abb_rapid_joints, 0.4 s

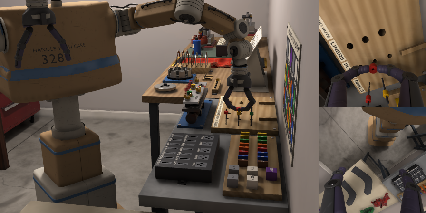R joints 157 19 -112 116 -62 56 99, 279 -153 1175, 0 0 -100, 0 100 0, 126, tips 0 -74 146, 0 74 147. L joints 106 12 122 82 57 20 18, 375 536 891, 0 0 -100, 92 38 0, 12, tips 0 16 129, 0 -13 130. Torso joints 513. Base. Camera 1426 -536 1403, -79 53 -31, 57 82 -3
T_ROB_R: MoveAbsJ [156.7,18.8,-112.2,115.6,-61.7,55.9,98.8], vmax, fine, tool0;
T_ROB_R: g_MoveTo 126.1;
T_ROB_R: Set_thumb [0.0,-74.4,146.1];
T_ROB_R: Set_index [0.0,73.7,146.7];
T_ROB_L: MoveAbsJ [106.4,11.5,121.9,81.7,57.1,19.6,17.8], vmax, fine, tool0;
T_ROB_L: g_MoveTo 12.2;
T_ROB_L: Set_thumb [0.0,15.7,129.5];
T_ROB_L: Set_index [0.0,-13.1,130.3];
Set_torso [512.9];
Set_base [0.0,0.0,0.0];

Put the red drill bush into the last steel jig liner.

T_ROB_R: MoveAbsJ [156.6,18.8,-112.1,115.7,-61.6,55.7,99.0], vmax, fine, tool0;
T_ROB_R: Set_index [0.0,73.6,146.8];
T_ROB_L: MoveAbsJ [114.6,8.9,110.6,104.0,60.9,16.9,-0.5], vmax, fine, tool0;
T_ROB_L: g_MoveTo 0.1;
T_ROB_L: Set_thumb [0.0,8.7,126.2];
T_ROB_L: Set_index [0.0,-1.7,124.6];
Set_torso [513.9];
